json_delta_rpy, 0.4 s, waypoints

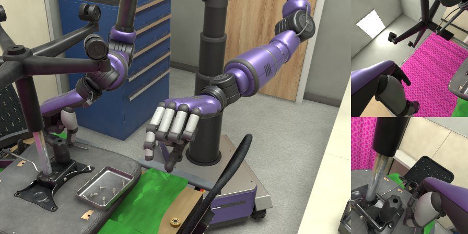R 432 -762 779, 7 -13 -99, -48 -87 9, 0, tips 28 69 195, 32 98 198, 11 77 119, -17 72 105, -38 70 95. L 812 -475 946, 55 -51 -66, -26 64 -72, 45, tips 27 -33 218, 27 -131 220, 11 -76 130, -17 -70 116, -37 -68 104. Camera 1647 -705 1605, -81 26 -52, 29 96 2

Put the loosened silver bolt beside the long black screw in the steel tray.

{"right": {"position": {"x": 4.3, "y": 58.4, "z": 11.7}, "rotation": {"roll": 0.4, "pitch": -0.3, "yaw": 2.0}, "thumb": {"thumb_x": 0.1, "thumb_y": 2.4, "thumb_z": -0.9}, "index": {"index_x": 0.2, "index_y": -1.9, "index_z": -0.9}, "middle": {"middle_x": -0.1, "middle_y": 0.3, "middle_z": -0.4}, "ring": {"ring_x": -0.1, "ring_y": -0.1, "ring_z": -0.1}, "little": {"little_x": 0.7, "little_y": 0.4, "little_z": -0.4}}, "left": {"position": {"x": 0.0, "y": 0.1, "z": -0.4}, "thumb": {"thumb_x": 0.0, "thumb_y": 0.1, "thumb_z": 0.0}, "index": {"index_x": -0.2, "index_y": 0.4, "index_z": 0.0}, "middle": {"middle_x": 0.0, "middle_y": -0.1, "middle_z": -0.4}, "ring": {"ring_x": -0.2, "ring_y": -0.8, "ring_z": -0.4}, "little": {"little_x": 0.3, "little_y": -0.5, "little_z": -0.4}}}
